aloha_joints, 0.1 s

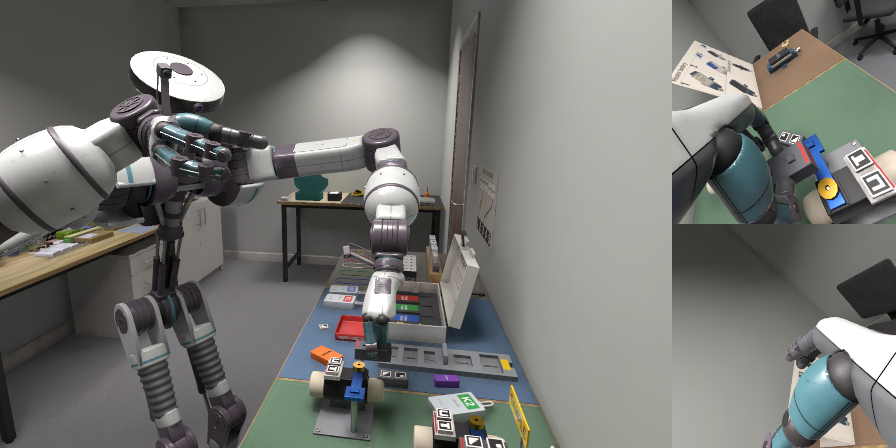R joints 73 65 -28 136 -150 85 -33, 670 -310 594, 87 46 -18, 44 -89 -13, 119, tips 21 -14 152, 30 130 154, 6 130 155. L joints 119 33 -119 98 97 -30 0, 719 -6 161, 0 0 -100, -48 88 1, 17, tips 25 -32 133, 26 -83 135, 9 -55 79. Torso joints 521. Base. Camera 1140 -712 626, -58 78 -22, 80 60 0
[2.068, 0.569, -2.079, 1.707, 1.701, -0.517, -0.008, 0.14, 0.025, -0.032, 0.133, 0.026, -0.083, 0.135, 0.009, -0.055, 0.079, 1.276, 1.134, -0.497, 2.367, -2.616, 1.488, -0.580, 1.00, 0.021, -0.014, 0.152, 0.030, 0.130, 0.154, 0.006, 0.130, 0.155, 0.521, 0.000, 0.000, 0.000]

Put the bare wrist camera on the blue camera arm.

[2.047, 0.477, -2.101, 1.678, 1.609, -0.469, 0.122, 0.02, 0.026, -0.039, 0.131, 0.028, -0.074, 0.132, 0.009, -0.055, 0.079, 1.273, 1.134, -0.497, 2.367, -2.616, 1.484, -0.580, 1.00, 0.021, -0.014, 0.152, 0.030, 0.130, 0.154, 0.006, 0.130, 0.155, 0.522, 0.000, 0.000, 0.000]
